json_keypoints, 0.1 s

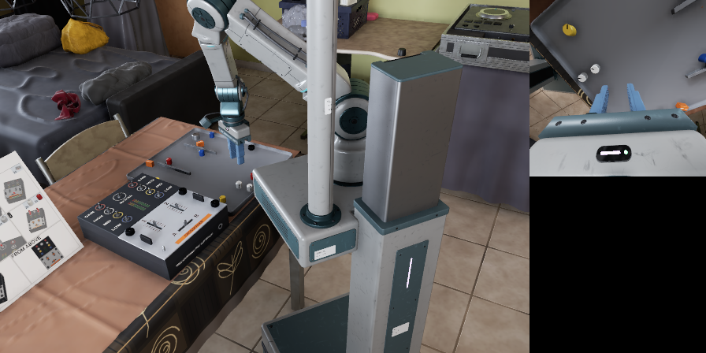R 403 188 82, 1 0 -100, 98 21 1, 34. Base. Camera -800 528 842, 78 -28 -56, -37 -93 -6
{"arm": {"points": [402.0, 187.8, 201.9, 376.4, 182.6, 81.8, 428.8, 194.0, 82.1]}, "base": [0.0, 0.0, 0.000]}

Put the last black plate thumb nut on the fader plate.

{"arm": {"points": [449.9, 156.0, 190.8, 426.9, 143.5, 70.7, 473.7, 169.7, 71.0]}}
